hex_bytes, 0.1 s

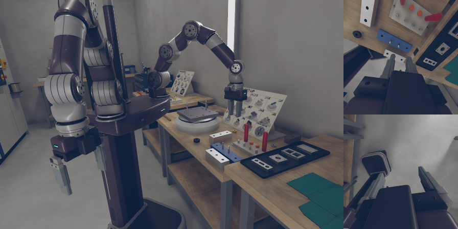R -238 282 416, 0 100 0, -50 0 -86, 94. L 293 301 903, -1 100 0, 62 0 -79, 32. Base. Camera 537, -2 30 95, 100 6 0

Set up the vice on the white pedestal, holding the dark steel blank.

8008008008008008000008CD88A86C80280267BA96800800800
